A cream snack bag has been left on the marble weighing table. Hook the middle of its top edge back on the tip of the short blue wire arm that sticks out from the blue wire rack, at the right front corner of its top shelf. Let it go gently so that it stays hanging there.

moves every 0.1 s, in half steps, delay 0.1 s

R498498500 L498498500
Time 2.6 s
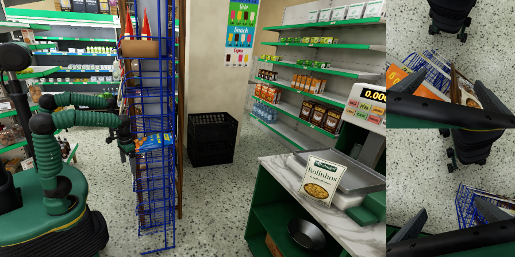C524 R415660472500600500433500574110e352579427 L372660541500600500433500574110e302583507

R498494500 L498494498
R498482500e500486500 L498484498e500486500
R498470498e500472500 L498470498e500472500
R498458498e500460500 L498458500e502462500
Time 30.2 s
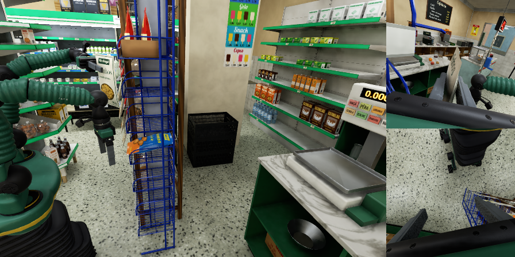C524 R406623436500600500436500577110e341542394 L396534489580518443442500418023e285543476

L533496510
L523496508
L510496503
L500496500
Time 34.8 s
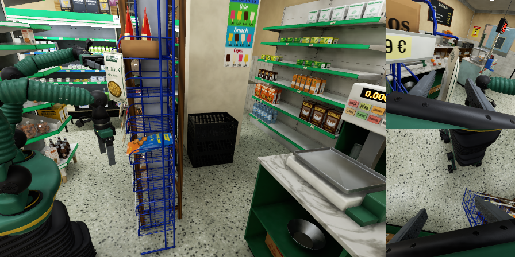C524 R406623436500600500436500577110e341542394 L392532499581517444443500418068e288545482

L419498514
L426496497
L435496486
L445498486
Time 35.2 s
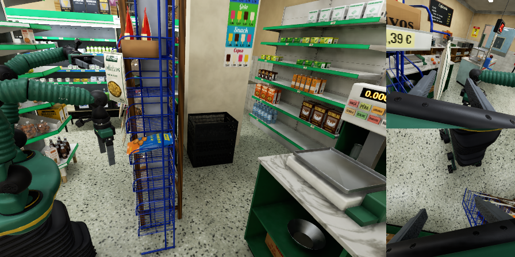C524 R406623436500600500436500577110e341542394 L376532502581517444443500418068e282543477

L459498489
L478498494
hold
hold
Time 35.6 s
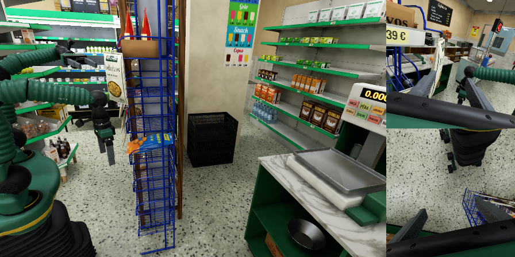C524 R406623436500600500436500577110e341542394 L369532500581517444443500418068e278542473

hold
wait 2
L500496496
hold
L498498496
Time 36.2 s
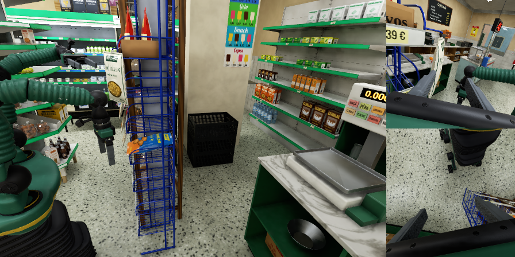C524 R406623436500600500436500577110e341542394 L370532500581517443443500418068e278542473

hold
hold
hold
hold
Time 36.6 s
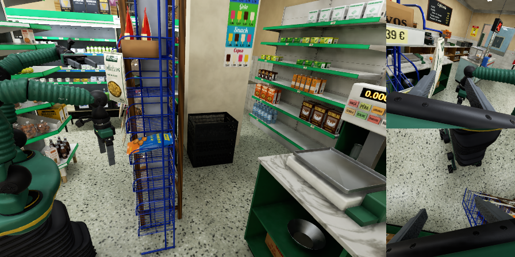C524 R406623436500600500436500577110e341542394 L369532500581517443443500418068e278542473

hold
hold
hold
hold
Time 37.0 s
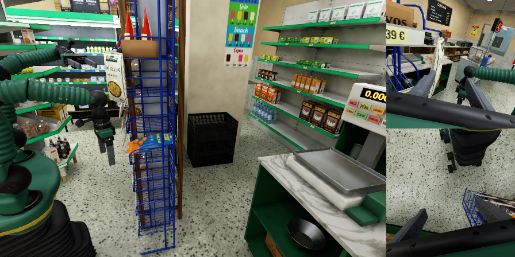C524 R406623436500600500436500577110e341542394 L370532500581517443442500418068e278542473

hold
hold
hold
hold
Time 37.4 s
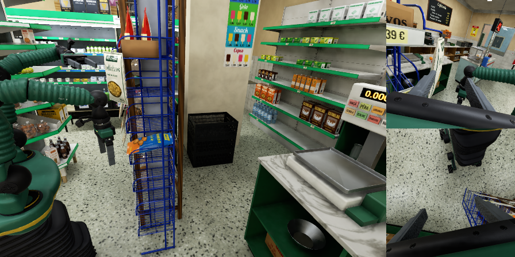C524 R406623436500600500436500577110e341542394 L370532500581517443442500418068e278542473

done
